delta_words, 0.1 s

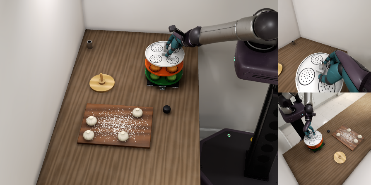R 126 1145 1426, -50 87 4, 3 -3 100, 25, tips 14 18 125, 15 72 125, 6 43 73, -10 41 65, -21 39 58. Base. Camera 1309, 0 71 71, 100 0 0

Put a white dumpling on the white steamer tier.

R right 24 up 13 near 24 ccw 5 tipright 4 close 3t501502500i500500500m500500500r500500502l500500501 B500500500
